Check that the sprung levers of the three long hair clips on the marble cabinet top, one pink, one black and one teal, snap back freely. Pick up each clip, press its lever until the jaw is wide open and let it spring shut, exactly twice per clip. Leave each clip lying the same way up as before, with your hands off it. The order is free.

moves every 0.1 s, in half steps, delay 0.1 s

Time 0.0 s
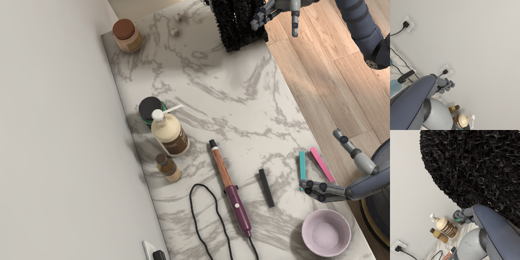C564 R495771441457515411410503544096t515488623i521606624m504606625r487607622l472604602e572833449 L512726330424511564561479577096t515512623i521394624m504394625r487393622l472396602e573774265

hold
Lm500502500
Li498500500m500519499r500511501l500502501
Li496500500m500544485r500542494l502524507
Li495500500m502555462r502564467l506554496
Lm502542456r503552448l507562468
Li498500500m502519468r502525456l504538454
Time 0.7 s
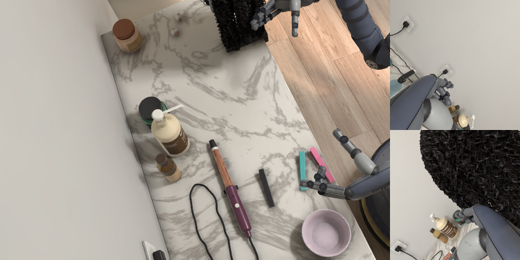C564 R495771441457515411410503544096t515488623i521606624m504606625r487607622l472604602e572833449 L512726330424511564561479577076t515512623i517395624m505447600r488449604l476436606e573774265

Ll502512462
R500500500 Lm500501494r500500495l500500484
Lm500500496r500499495l501500494
Rm500498500 Ll500500498
Ri498500500m500481499r500489501l500498501 Lm500500498
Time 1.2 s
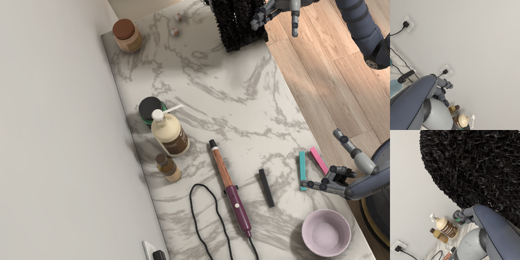C564 R495771441457515411410503544096t515488623i521606624m504606625r487607622l472604602e572833449 L512726330424511564561479577072t515512623i516395624m506457576r490460568l479461560e573774265

Ri496500500m500456485r500458494l502476507
Ri495500500m502444462r502436467l506446496
Rm502458456r503448447l507438468
Ri498500500m502482468r502476456l504462454
Rm501496486l502488462
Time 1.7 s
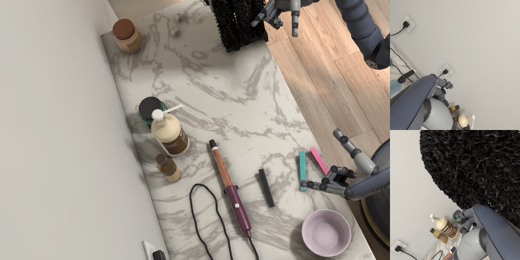C564 R495771441457515411410503544072t515488623i516604624m506545586r490540581l478542587e572833449 L512726330424511564561479577072t515512623i516395624m506457574r490460566l478461560e573774265

Rm500499494l500500484
Rt500501500i500499500m500500496r500501495l501500494 Lt500499500i500501500
R500502494500498496500t500509501i500491501m500500497 L498508502496504498500t500491501i500509501
R497504486501496488500t500513501i500488501 L492520504490508497500t500489501i500512501
R496510472501496482500t500515501i500485501 L484540507486512495500t500485501i500516501
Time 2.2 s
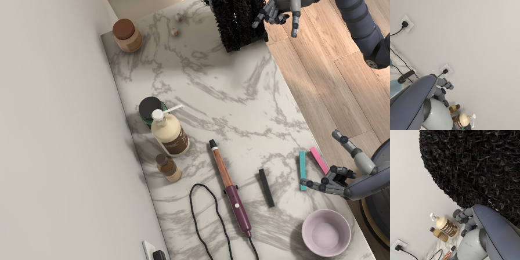C564 R495771441458516411410505543063t515493624i516599625m506544575r490540567l479539559e571832449 L512728331425513565562480576064t515507624i516401625m506457574r490460566l478461560e574774265

R494516458503494478500t500513500i500486500 L476560509482514493500t500487500i500514500
R493520450503492476500t500513500i500487500 L471572512480516493500t500487500i500513500
R491520448503492474500t500513500i500489500 L471576514480518493500t500487500i500513500e521528489
R491520448503492474500t500513499i500489499m500500498r500500499 L471576516480518493500t500487500i500512500e519522489
R491520448503494474500t500502500i500497500m500500499 L471576516478516493500t500489500i500505500
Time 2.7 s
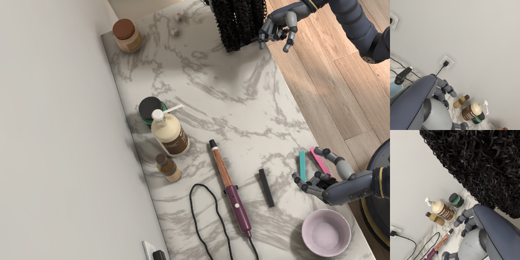C564 R493776429468526409411524538032t515514624i516579625m506544575r490540566l479539559e568830453 L505746334436530571572489569032t515487624i516422625m506457574r490460566l478461560e578781262

R493520448503494476500i500499500 L471576516479516491500i500504500
R493520448501492476500t501513498i501485498m500500499r500500498l500501499e478484509 L471576516479516491500t500498499i500506499r500500499
R491520448503492476500t499500500i499500500m500500501r500500501l500500501e483478525 L471576516480516493500t501484496i502521495m500500497r500500497l501499498
R491520448503492476500t501513498i501490498m500500499r500500499l500500499e479476525 L471576516480518493500t500495499i500505499m500499500r500500499l501500500
R491520450503492474500t499494501i499509501m500500501r500500501l500500501e475476519 L471576516480518493500t501482496i501514496m500500498r500499498l500499498
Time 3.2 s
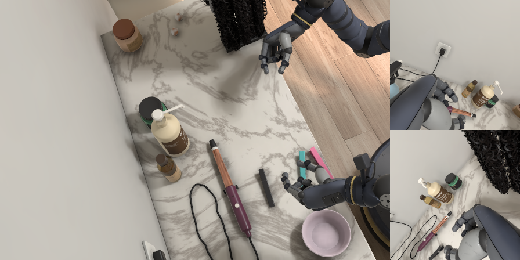C564 R492782414482534408416544533020t515522624i516570625m506544573r490540566l479539559e563826456 L497767338450548572581496558009t516472623i517439623m506457573r490460565l479461559e581786262

R491522448501492474500e473472522 L471576516478516493500t499508502i498489503m500500502r500500501l500500501
R491522448501492476500e475470525 L471576516478516493500
R493522448503492476500e471468524 L471576518479516491500r500500502
R493520448503494476500e467470510 L471574518479516491500t500505501
R491520448503494474500e464474498 L471574518480516493500
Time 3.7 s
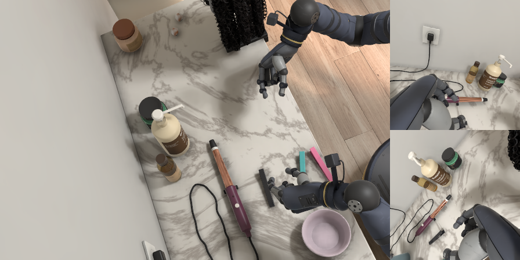C564 R490789400497539408427562528027t515518624i515576625m506544574r490540566l478539560e556818462 L490789343466565568589500545019t515477624i515430625m506457574r490460566l479461559e579788265

R491522448503492474500e464472496 L469576518480516493500
R491522448501492476500e465476490 L469578516480516493500
R491522448501492476500e465478484 L471576518480516493500
R491520448503492476500e465476484 L473574518478516493500
R494518456503494478500e469476488 L477562515480516493500
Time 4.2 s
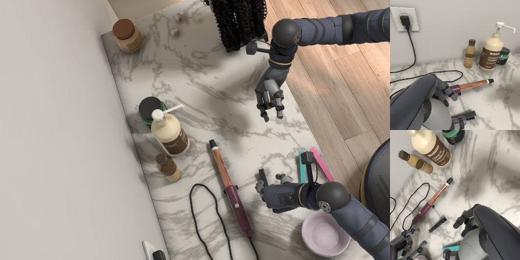C564 R488795386513539409442577525028t515517624i515576625m506544574r490540566l478539560e546811460 L482810347481579558595501530020t515478624i515429626m506457574r490460566l479461560e574789271

R494514470501494480500e475480491 L483544511484514495500
R497506484499496486500e484486493 L490524507490508497500
R500502494
L500500500498500500500
hold
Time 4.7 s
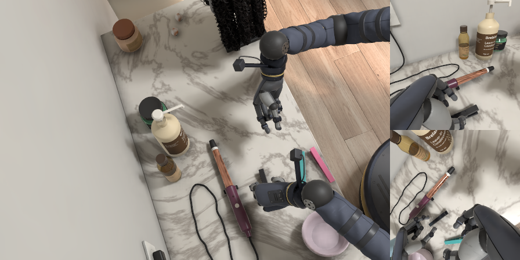C564 R488797380521538410451584524028t515517624i515576625m506544574r490540566l478539560e540807458 L479819349489586550597500522020t515478624i515429626m506457574r490460566l479461560e570788277

R500498500 L500500500
L500512504
L499530510500498500500
L497544512500494500500
L497548514500494500500
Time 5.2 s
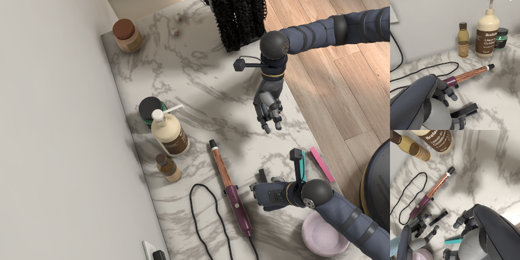C564 R488797380521538410451584524028t515517624i515576625m506544574r490540566l478539560e540807458 L479823350488586550597500523020t515478624i515429626m506457574r490460566l479461560e570789278

L497540512500496500500
L496528508
L498516504
L500508502
hold
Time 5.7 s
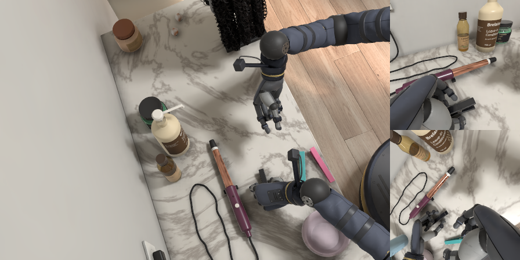C564 R488797380521538410451584524028t515517624i515576625m506544574r490540566l478539560e540807458 L478831352487586549597500526020t515478624i515429626m506457574r490460566l479461560e570794282

hold
L500498500
hold
hold
L500498500
hold
L500496500
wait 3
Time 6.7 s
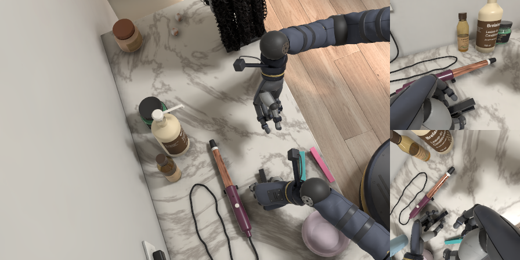C564 R488797380521538410451584524028t515517624i515576625m506544574r490540566l478539560e540807458 L478830352487586549597500526020t515478624i515429626m506457574r490460566l479461560e570794282

Lt500495500i500505500
hold
Lt500495500i500506500
Lt500496500i500506500
Lt500496500i500506500
Lt500496500i501506500
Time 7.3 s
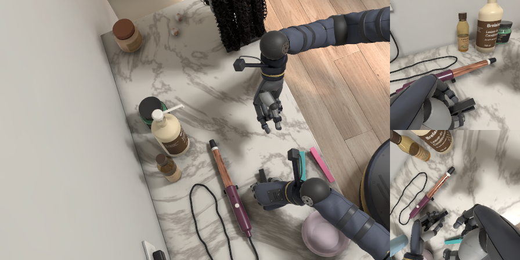C564 R488797380521538410451584524028t515517624i515576625m506544574r490540566l478539560e540807458 L478830352487586549597500526011t515472624i515436626m506457574r490460566l479461560e570794282

Lt500496500i501506500
Lt500496500i501506500
Lt499500500i500504500
Lt500496499i500505498m500500499r500500499
Lt500491497i501509496m500500497r500500497l500500497
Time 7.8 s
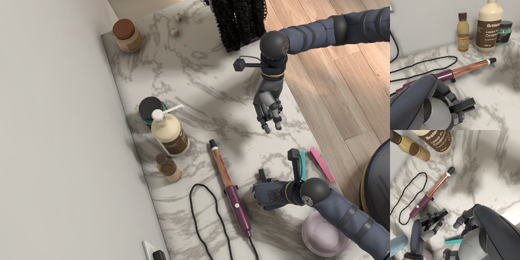C564 R488797380521538410451584524028t515517624i515576625m506544574r490540566l478539560e540807458 L478830352487586549597500526004t515469625i516442627m506457574r490460566l479461560e570794282

Lt501488496i502509496l501500497
L502494500t501487497i501509497m500500497r500500497
L502484500i502509497m500500497r500500497l501499498
L502468500504502508500m500500497l501499498e501490486
L502452500509504520500t502490497i502511496m500500497r500500497l500500498
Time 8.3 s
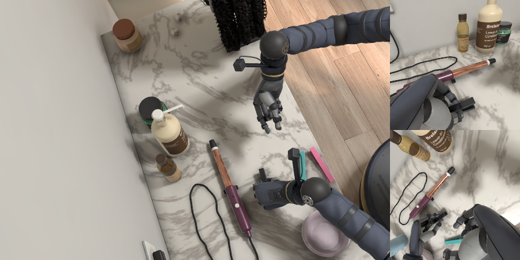C564 R488797380521538410451584524028t515517624i515576625m506544574r490540566l478539560e540807458 L478829352487586550597500526001t515466624i516443625m506456571r490460562l479461556e570794281

L508444500512506527500m500500497r500500497l500500498
L514442501514508529500m500500497l500500498
L522446507514508531500m500500497r500499497l500499498
L533452512514506531500
R502502494 L543460516514506529500t502489496m500500497l500499498
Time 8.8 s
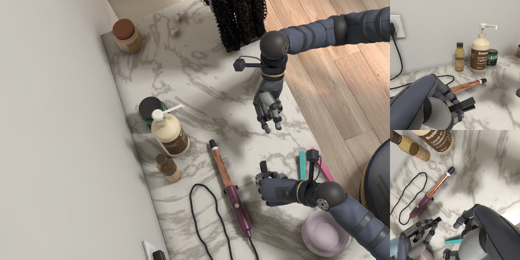C564 R488797380521538410451584524028t515517624i515576625m506544574r490540566l478539560e540807458 L480814353471575559595521521001t515466624i516444625m506456566r490460559l479460553e576796274

R503506484 L547468517514506529500
R505508478 L543476516512506527500m500499498r500499499l500499499e542542496
R505510476 L533486512509506524500e536538500
R505508482 L519492509507504518500e526528503
L508498504504502508500r499499499e512516503
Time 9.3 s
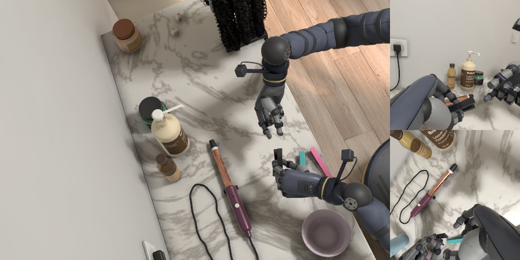C564 R488799376521538410451584524028t515517624i515576625m506544574r490540566l478539560e540808455 L491806358457559568588542520002t516466624i516444625m506455563r490458557l478458551e586807272

Le504504500
R500500500
hold
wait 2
L498502502
hold
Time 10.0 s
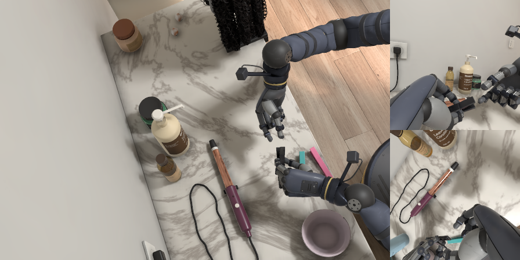C564 R489799375521538410451584524028t515517624i515576625m506544574r490540566l478539560e540809455 L492805358455556569587545520002t516466624i516444625m506455563r490458556l478458551e588809272

L500502500
hold
hold
R507506484502504500500t501505500i500496500
R512514467504508498500t501506500i500495500
